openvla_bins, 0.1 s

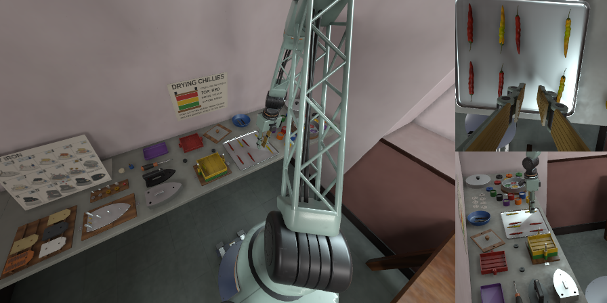R 235 -44 1046, -3 67 74, 91 -28 29, 28. Base. Head -28 49. Camera 838, 0 -66 -75

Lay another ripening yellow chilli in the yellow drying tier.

143 127 138 129 128 127 40 128 128 128 128 128
